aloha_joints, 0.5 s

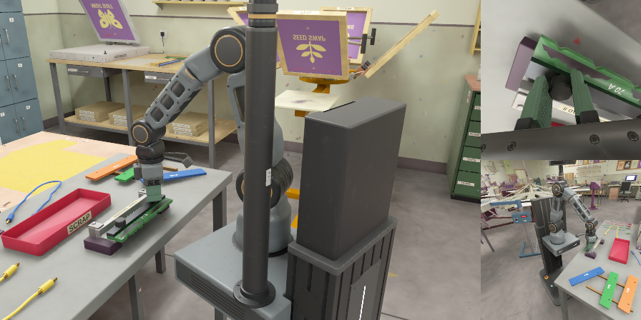R joints -20 7 130 0 43 -40, 370 112 71, 0 0 -100, -87 50 0, 26. Torso joints 461. Base. Camera -509 686 586, 64 -67 -37, -72 -69 1
[-0.349, 0.127, 2.269, -0.003, 0.749, -0.701, 0.27, 0.461, 0.000, 0.000, 0.000]

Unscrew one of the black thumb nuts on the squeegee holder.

[-0.350, 0.127, 2.264, -0.005, 0.758, -1.891, 0.21, 0.461, 0.000, 0.000, 0.000]
